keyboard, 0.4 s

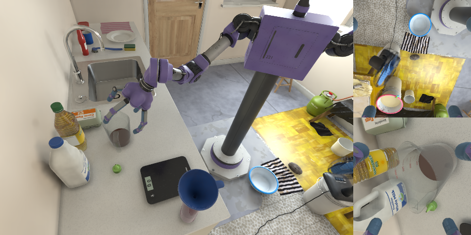R -195 582 550, -58 81 -9, 67 41 -62, 165, tips 0 -92 179, 92 0 179, 0 92 179, -92 0 179. L 898 374 603, 0 100 0, -96 0 29, 195, tips 0 110 179, 110 0 179, 0 -110 179, -110 0 179. Camera 1677, 5 73 68, 100 -7 0

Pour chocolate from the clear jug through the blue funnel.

R> a12 f28 s2 j1
